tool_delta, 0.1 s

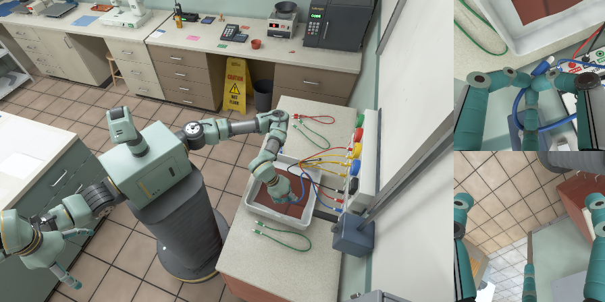R -506 691 169, 0 100 0, 99 0 11, 142, tips 0 -82 147, 71 41 147, -71 41 147. L 188 930 443, 52 84 -14, 26 0 97, 2, tips 0 11 130, 9 -1 134, -7 -1 134. Base. Camera 1132, -6 79 61, 100 8 0

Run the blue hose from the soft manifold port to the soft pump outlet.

R500500500 L480524494482492549498t500498499i488503492m512503492 B500500500
